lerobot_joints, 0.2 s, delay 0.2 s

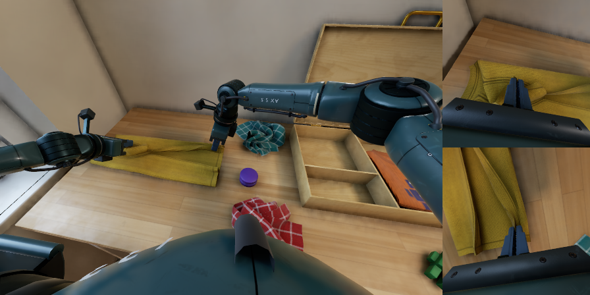R joints 93 1 -105 67 -75 64 -26, 507 89 762, 1 24 -97, 100 -4 0, 3. L joints 100 91 -123 123 -147 34 59, 466 388 777, 76 -5 -64, -7 -100 0, 4. Torso joints 245. Base. Head 8 46. Camera 109 11 1174, 69 10 -72, 14 -99 0
{"right_j1.pos": 92.6, "right_j2.pos": 1.3, "right_j3.pos": -105.5, "right_j4.pos": 66.9, "right_j5.pos": -75.1, "right_j6.pos": 64.2, "right_j7.pos": -25.7, "right_grip.pos": 3, "left_j1.pos": 100.2, "left_j2.pos": 91.4, "left_j3.pos": -122.7, "left_j4.pos": 122.9, "left_j5.pos": -146.6, "left_j6.pos": 33.5, "left_j7.pos": 58.6, "left_grip.pos": 3, "t1.pos": 245.0, "forward.pos": 0.0, "left.pos": 0.0, "turn_left.pos": 0.0, "pan.pos": 8.0, "tilt.pos": 45.9}

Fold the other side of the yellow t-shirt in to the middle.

{"right_j1.pos": 92.6, "right_j2.pos": 1.5, "right_j3.pos": -105.6, "right_j4.pos": 67.5, "right_j5.pos": -75.3, "right_j6.pos": 63.9, "right_j7.pos": -25.2, "right_grip.pos": 0, "left_j1.pos": 99.6, "left_j2.pos": 91.7, "left_j3.pos": -123.2, "left_j4.pos": 123.2, "left_j5.pos": -148.3, "left_j6.pos": 33.0, "left_j7.pos": 59.7, "left_grip.pos": 5, "t1.pos": 245.0, "forward.pos": -0.3, "left.pos": -0.2, "turn_left.pos": 0.0, "pan.pos": 8.1, "tilt.pos": 45.9}
